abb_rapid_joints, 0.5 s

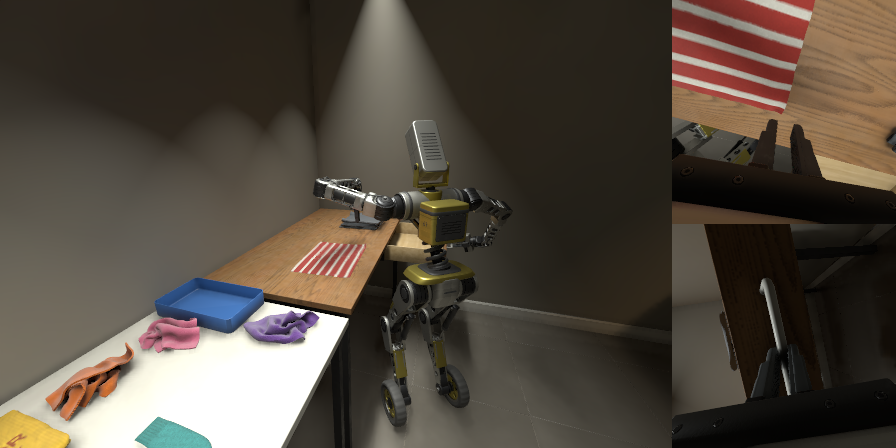R joints 38 69 -96 57 -143 -57 -61, 436 -457 734, 77 56 -32, -19 -27 -94, 12. L joints 114 53 -109 109 -72 84 -68, 410 215 981, -5 -7 -100, 86 -51 0, 18. Torso joints 378. Base. Camera -1048 721 1430, 93 -24 -29, -26 -97 -3
T_ROB_R: MoveAbsJ [37.9,69.3,-95.8,57.2,-143.5,-56.7,-60.9], vmax, fine, tool0;
T_ROB_R: g_MoveTo 11.8;
T_ROB_L: MoveAbsJ [114.2,52.8,-109.3,108.8,-71.7,84.0,-68.0], vmax, fine, tool0;
T_ROB_L: g_MoveTo 17.9;
Set_torso [378.1];
Set_base [0.0,0.0,0.0];

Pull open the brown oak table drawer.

T_ROB_R: MoveAbsJ [37.0,69.7,-96.4,55.1,-144.1,-59.1,-60.6], vmax, fine, tool0;
T_ROB_R: g_MoveTo 0.5;
T_ROB_L: MoveAbsJ [114.3,52.8,-109.3,109.0,-71.7,84.0,-67.9], vmax, fine, tool0;
Set_base [-0.1,0.0,0.0];
